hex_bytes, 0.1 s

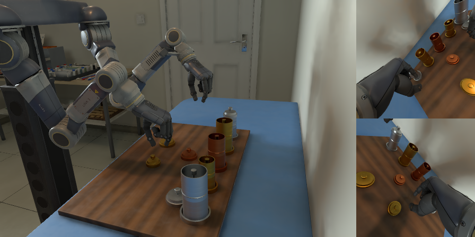R -72 352 722, 0 100 -1, 100 0 -5, 13, tips 15 27 124, 15 66 126, 6 43 74, -10 40 66, -22 39 59. L 64 286 937, 0 100 0, -75 0 66, 10, tips 15 -29 125, 15 -64 126, 7 -44 74, -10 -40 66, -21 -39 60. Base. Camera 458, -2 36 93, 100 5 0

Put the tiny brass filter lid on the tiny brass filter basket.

84579C8847FF7FB7EEDE78008008008008008008008008008008008008008008007A290B85280C7FF7B3E55800800800800800800800800800800800800800800800800800800
